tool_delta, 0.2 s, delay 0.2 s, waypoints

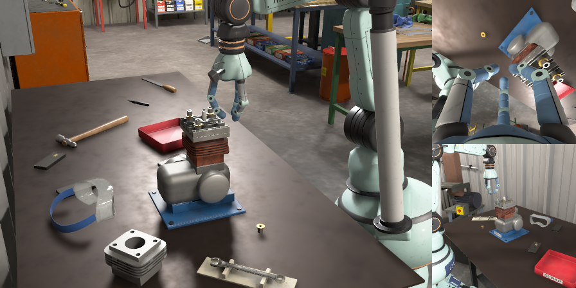R 35 417 1106, 0 100 0, -54 0 84, 21, tips 0 -19 147, 16 10 147, -16 9 147. Base. Camera 711, 0 41 91, 100 0 0

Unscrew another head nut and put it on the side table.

R524595486499500589501t500500500i501500500m500500500 B499500500
